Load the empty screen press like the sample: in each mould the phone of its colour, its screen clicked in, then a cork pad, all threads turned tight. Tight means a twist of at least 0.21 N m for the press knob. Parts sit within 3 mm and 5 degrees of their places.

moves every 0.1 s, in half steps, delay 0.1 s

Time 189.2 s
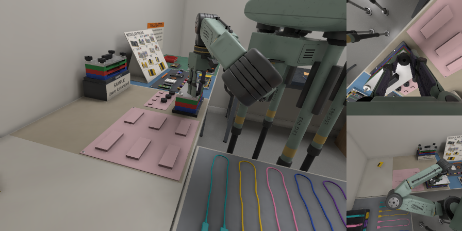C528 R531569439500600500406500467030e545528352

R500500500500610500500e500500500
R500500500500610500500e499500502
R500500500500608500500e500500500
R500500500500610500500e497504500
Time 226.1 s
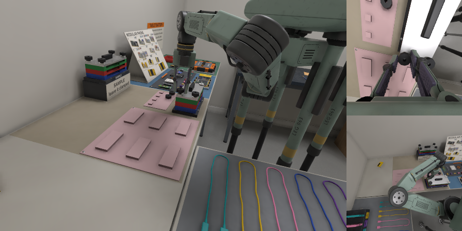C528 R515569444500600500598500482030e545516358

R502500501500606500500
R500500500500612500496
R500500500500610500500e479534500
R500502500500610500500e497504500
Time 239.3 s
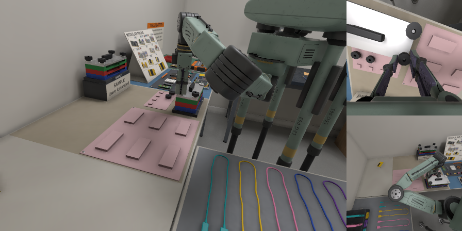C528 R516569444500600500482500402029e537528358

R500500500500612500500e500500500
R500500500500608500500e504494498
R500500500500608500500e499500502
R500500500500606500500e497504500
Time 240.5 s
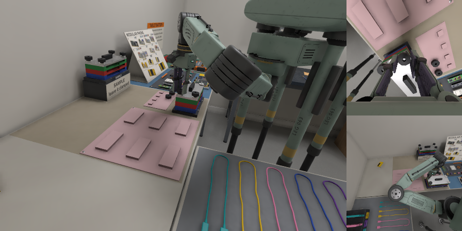C528 R516570444500600500446500584029e536528358

R500500500500610500500e503498500
R500500500500610500500e501500498
R500500500500610500500e500500500
R500500500500608500500e498504499
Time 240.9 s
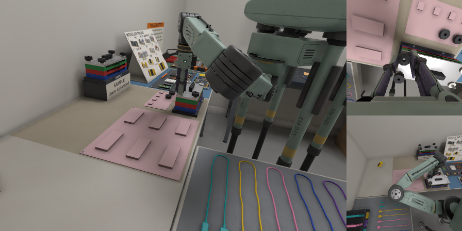C528 R516570444500600500522500597029e537528358

R500500500500612500500e499502502
R500500500500602500500e489520501
R499500502500566500500
R499500502500526500500
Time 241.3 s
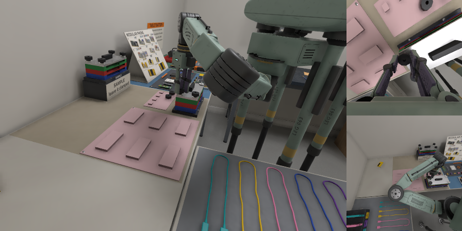C528 R516570444500600500579500562029e535531358

R499500502500504500500
hold
R500500500500492500509
R500500500500454500500e518470497
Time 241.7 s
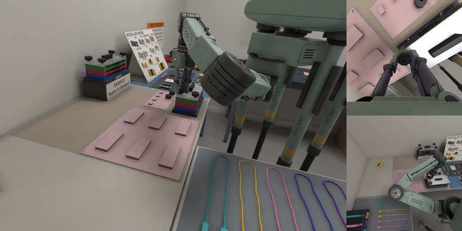C528 R516570444500600500579500561030e535531358

R500500500500412500500e534444497
R500500500500390500500e541434498
R500500500500388500500
R500500500500390500500e521470500
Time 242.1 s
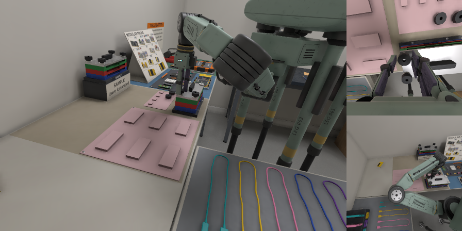C528 R516570444500600500520500598038e542519358

R500500500502390501500e504498498
R500500500502388501500e497508497
R500500500500388500500e500500500
R500500500500388500500e502498501
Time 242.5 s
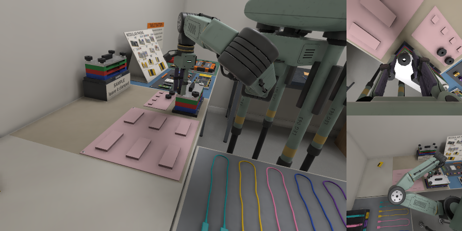C528 R516570444500600500443500582038e543519358

R500498500500388500500e498504499
R500500500501388498500e496506499
R500500500501390498500e500500500
R500500500500388500500e500498500
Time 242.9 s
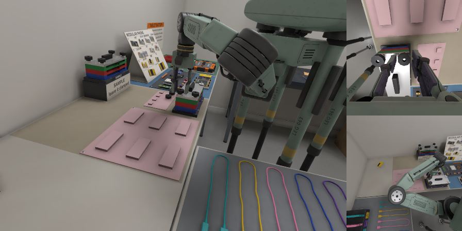C528 R516570444500600500401500515038e542519358

R500500500500388500500e497504500
R500500500500388500500e496508499
R500500500500386500500e504494501
R500500500500388500500e504492501
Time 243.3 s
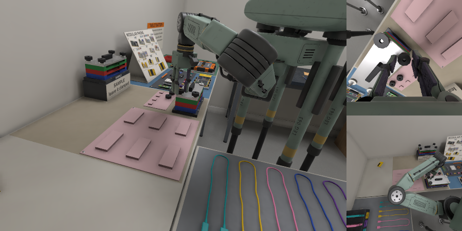C528 R516570444500600500421500438038e542519358

R500500500500388500500e502498501
R500500500500390500500e500500500
R500500500500388500500e502498501
R500500500500388500500e497502500
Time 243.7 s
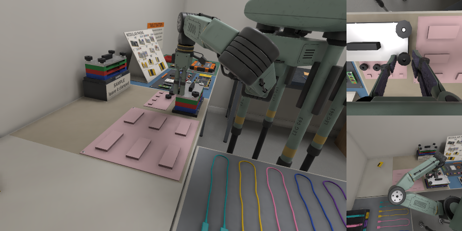C528 R516569444500600500491500400038e543518358

R500500500500390500500e496506499
R500500500500390500500e500500500
R500500500500390500500e503498500
R500500500500386500500e498504499
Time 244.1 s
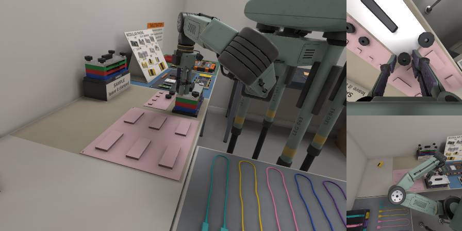C528 R516570444500600500566500425038e543519358

R500500500500386500500
R500500500500388500500e523464504
R500500500500398500486e514478502
R500500500502446501500
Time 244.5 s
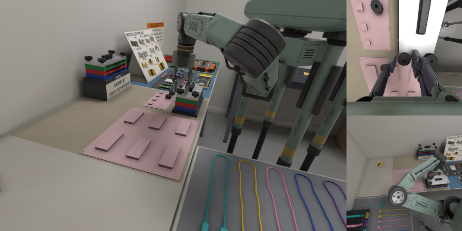C528 R516569444500600500600500495038e545514359

R500500500500506500500
R500500500500560500500
R500500500500594500500
R500500500500610500500
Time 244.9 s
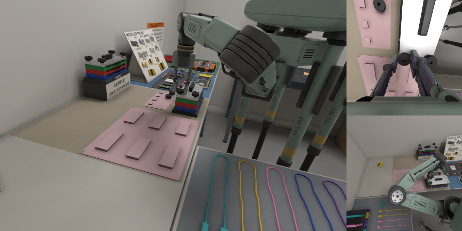C528 R516570444500600500593500464030e541521358

R500500500500612500493e469550500
R500500500500614500500e484526500
R500500500500610500500e497506500
R500500500500610500500e504494501
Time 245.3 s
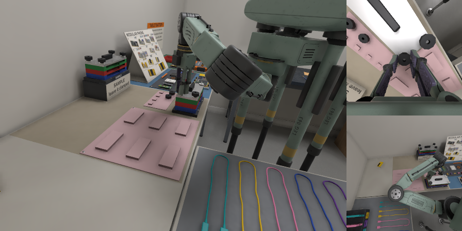C528 R516570444500600500537500407029e537528358

R500500500500610500500e499502502
R500500500500614500500e496506502
R500500500500614500500e500498500
R500500500500614500500e504490501
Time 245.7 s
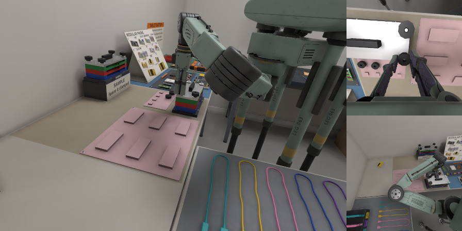C528 R516570444500600500458500409029e537528358

R500500500500614500500e497504500
R500500500500612500500e496506502
R500500500500612500500e502496501
R500500500500612500500e502496501
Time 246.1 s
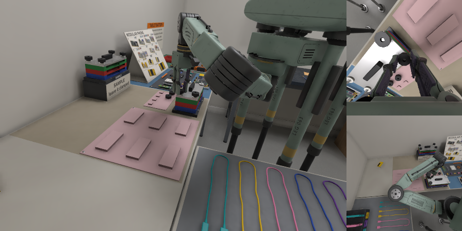C528 R516570444500600500405500469029e537528358

R500500500500612500500e500500500
R500500500500610500500e503494500
R500500500500614500500e497504500
R500500500500612500500e495506503
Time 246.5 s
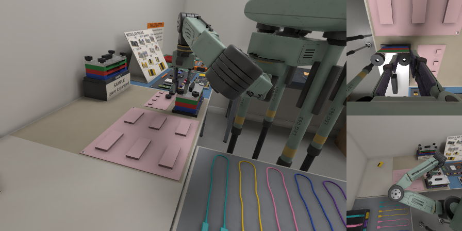C528 R516570444500600500412500548029e537528358

R500500500500612500500e500500500
R500500500500612500500e506492500
R500500500500606500500e500500500
R500500500500574500500
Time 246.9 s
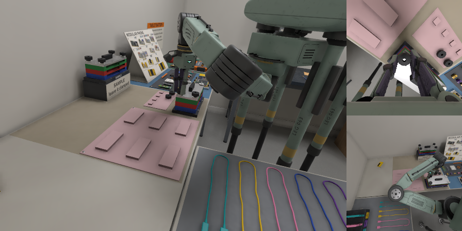C528 R516570444500600500473500596029e537528358

R500500500500542500500e500500500
R500500500500518500500
hold
hold
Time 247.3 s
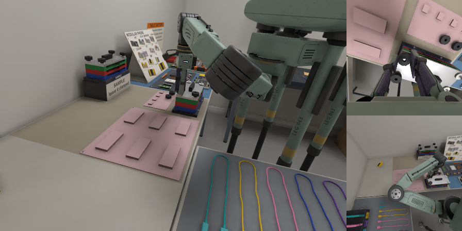C528 R516570444500600500492500600029e537528358

R500500500500530500500e494508500
R500500500500560500500e500500500
R500500500500574500500e500500500
R500500500500572500500e506492500
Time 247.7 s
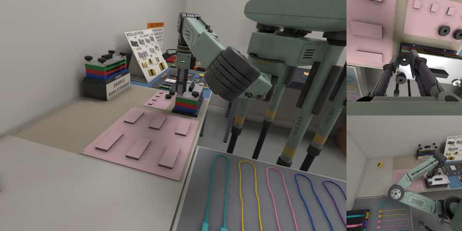C528 R515570444500600500526500597029e536529358

R502500501500550500500e504490501
R503500500500526500500
R503500500500512500500
hold
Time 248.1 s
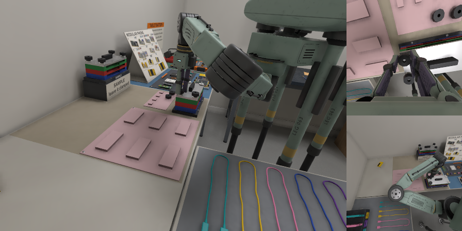C528 R515570444500600500548500588029e537528358

hold
R503500500500502500511
hold
hold
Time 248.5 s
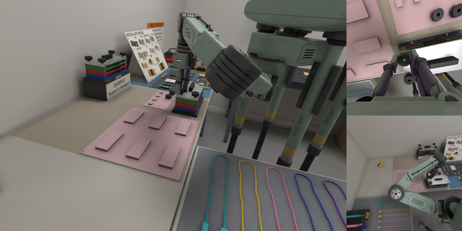C528 R515570444499600500549500587031e537528358

hold
hold
hold
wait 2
R500490500500492500500
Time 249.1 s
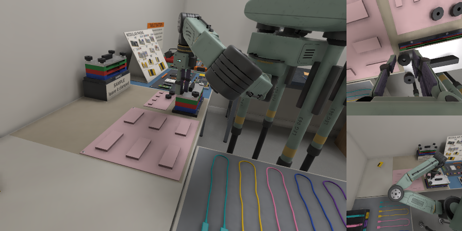C528 R516570444500600500549500587040e537528358

R500480500500484500503
R497470503500474500500
R497468510500466500500e508458512
R491478526500464500500e499452523
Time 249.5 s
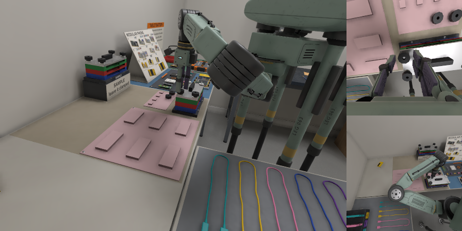C528 R515565444500600500536500593043e538522359

R486492541500462500500e487454534
R484500547501462498500e473472538
R483500548500460500500e459492539
R483500548500460500500e454502539
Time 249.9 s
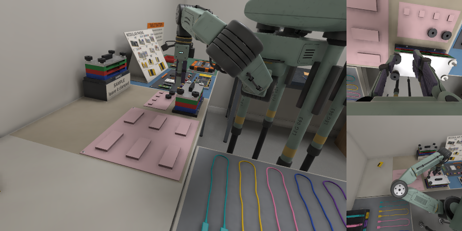C528 R513563453500600500509500600043e533516367

R483502548500462500500e454508539
R485506545502462501500e463500537
R485510545502462501500e463506537
R485514545500462500500e462510539
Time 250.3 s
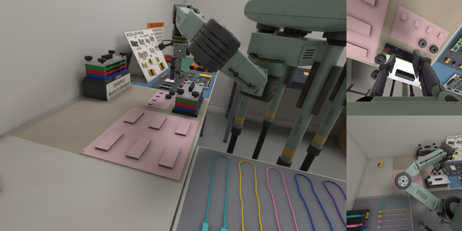C528 R509564463500600500480500598043e524517376

R484518544500462500500e466506540
R484518544502462501500e465516538
R487518544502462501500e468516538
R487524536500462500500
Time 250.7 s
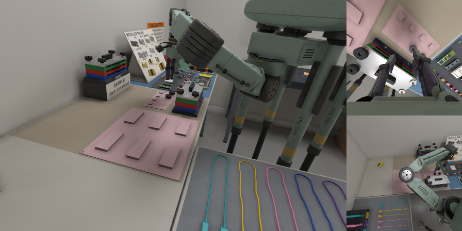C528 R506568472500600500454500589043e517519384

R490528531500462500500e480510527
R493534520502462501500e479528516
R497540510502466501500e485528505
R499542504500476500500
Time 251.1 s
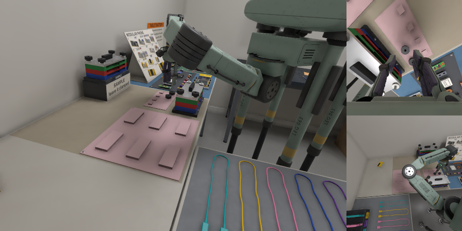C528 R504574478500600500431500573043e513523388

R500538500500484500500
R500530500
R501518498
R500510500
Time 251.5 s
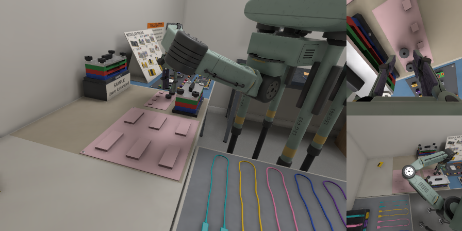C528 R504582478500600500424500566043e512526388

R500506500
hold
hold
hold
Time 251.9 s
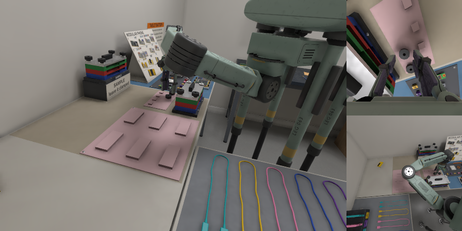C528 R504583478500600500425500566043e512526388

R498512499
R498524499
R500530500
R500530500
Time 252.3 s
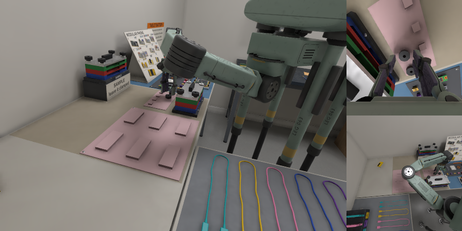C528 R504587478500600500425500566043e511528388

R500524500e498506499
R500520500e500500500
hold
hold
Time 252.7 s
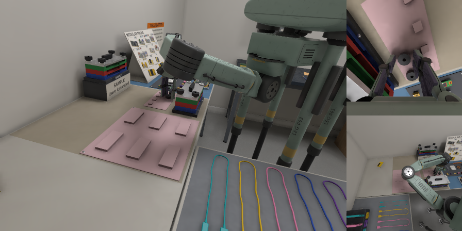C528 R504591478500600500425500566043e511529388

hold
R500500500500500500481
hold
hold
hold
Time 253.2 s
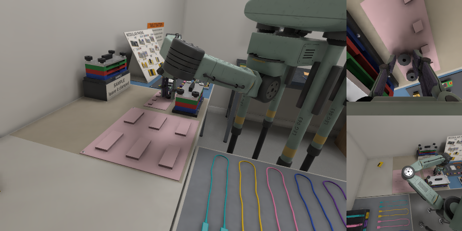C528 R504591478500600500425500566036e511529388

hold
hold
hold
R500500500500500500493
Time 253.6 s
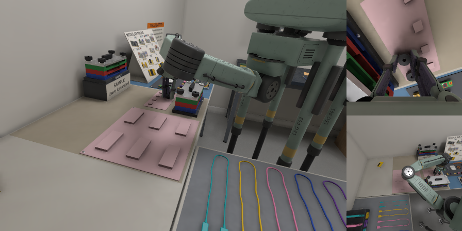C528 R504591478500600500425500566029e511529388

R500500500500500500504
hold
hold
hold
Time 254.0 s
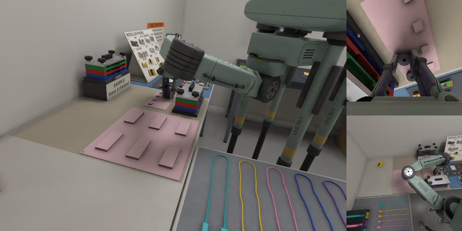C528 R504591478500600500425500566029e511529388

hold
R500478500
R500456500500498500500
R500448500500486500500
R500456500500472500500
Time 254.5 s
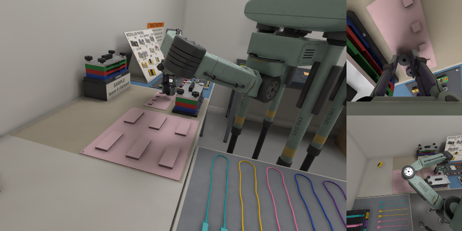C528 R504584478500600500422500563029e512526388

R499458502500464500500e513464503
R500460500500462500500e506482502
R500458500500460500500e497500503
R500462500500462500500
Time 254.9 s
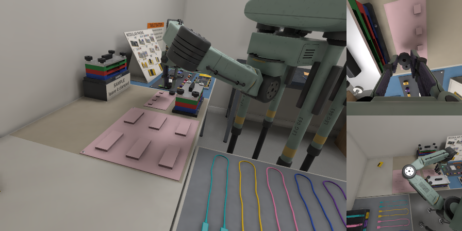C528 R504575478500600500408500539029e513523388

R506464502500462500500
R515470504500462500500
R523476509500462500500e498492512
R528482513498462499500e493500515
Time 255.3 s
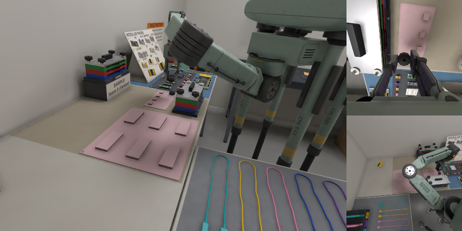C528 R507568479499600500401499512029e514519389

R532484514498462499500
R535484514500462500500e498490514
R537486515500462500500e491502513
R534490516501462498500e493498515
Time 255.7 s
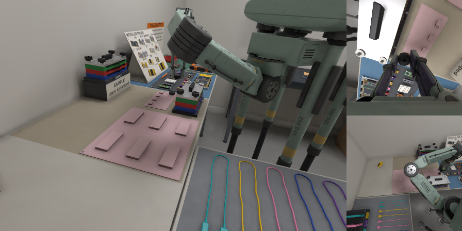C528 R514565482499600500401499484029e513518393

R535492514501462498500e490504518
R537494515500462500500e492500519
R537496515500460500500e499488517
R537496515500460500500e497488519
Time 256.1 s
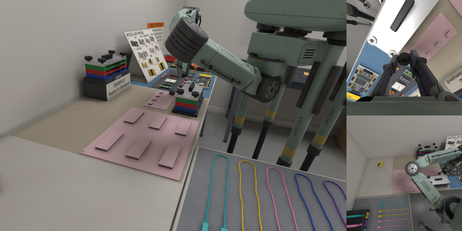C528 R522564485500600500410500457029e512516396

R535496514501464498500e492502519
R529500512501470498500e494500516
R518510507500480500500e498498509
R509518505500490500500e499500504
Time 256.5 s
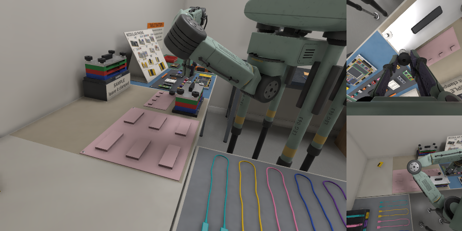C528 R528564487500600500421500438029e511516400

R503516503
R500506500
hold
hold
hold
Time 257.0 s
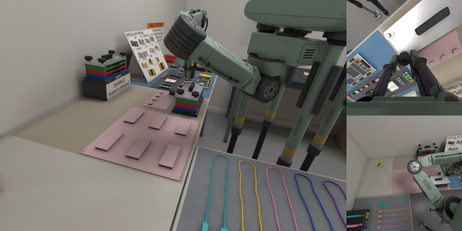C528 R528566488500600500422500437029e511516400

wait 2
R500504500
R500508500
R500512500
R500512500
R500510500
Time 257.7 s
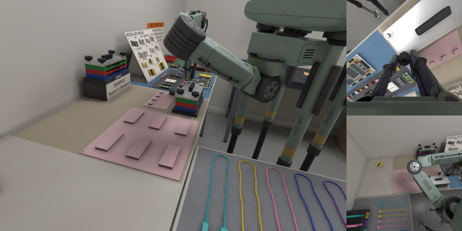C528 R528568488500600500422500437029e510517400

R500508500
R500506500
hold
hold
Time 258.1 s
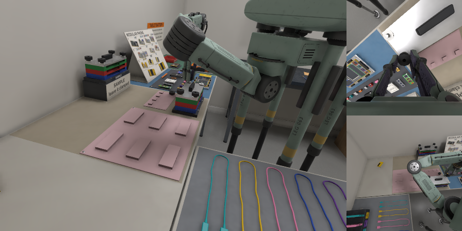C528 R528569488500600500422500437029e510517400

R500504500500546500500
R500504500500590500500e474550512
R500504500500612500500
R500504500500614500500e482538511
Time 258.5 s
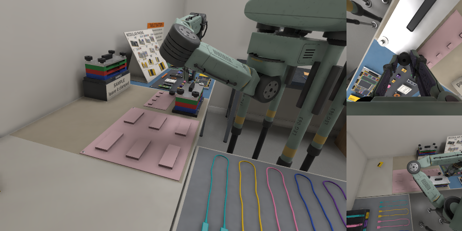C528 R528569488500600500401500483029e506525402

R499504502500614500500e492520506
R499504502500614500500e499504502
R499504502500614500500e497506503
R500504500500616500500e499504502
